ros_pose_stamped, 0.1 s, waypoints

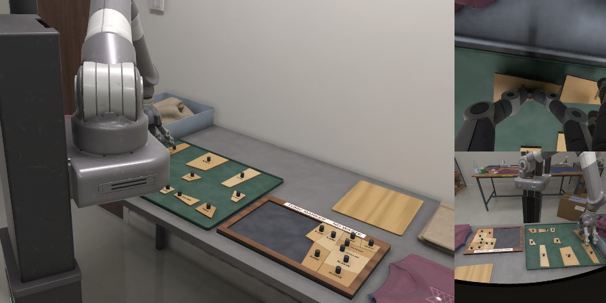R 344 541 48, 2 1 -100, 89 46 3, 7, tips 0 -17 175, 30 112 167, 0 14 178, -30 113 167. Base. Camera -195 -849 713, 49 77 -40, 86 -51 8
pose: {position: {x: 0.3438, y: 0.5413, z: 0.0477}, orientation: {x: 0.519, y: 0.855, z: 0.011, w: 0.008}}
gripper: {position: 0.0071}
thumb: {thumb_x: 0.0000, thumb_y: -0.0166, thumb_z: 0.1753}
index: {index_x: 0.0303, index_y: 0.1119, index_z: 0.1669}
middle: {middle_x: 0.0000, middle_y: 0.0138, middle_z: 0.1778}
ring: {ring_x: -0.0303, ring_y: 0.1127, ring_z: 0.1666}
base: {forward: 0.0000, left: 0.0000, turn_left: 0.000}

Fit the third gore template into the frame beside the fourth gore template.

pose: {position: {x: 0.3471, y: 0.5293, z: 0.0646}, orientation: {x: 0.517, y: 0.856, z: 0.011, w: 0.008}}
gripper: {position: 0.0000}
thumb: {thumb_x: 0.0000, thumb_y: -0.0057, thumb_z: 0.1709}
index: {index_x: 0.0303, index_y: 0.1038, index_z: 0.1719}
middle: {middle_x: 0.0000, middle_y: -0.0041, middle_z: 0.1694}
ring: {ring_x: -0.0303, ring_y: 0.1047, ring_z: 0.1716}
base: {forward: 0.0008, left: 0.0000, turn_left: 0.001}
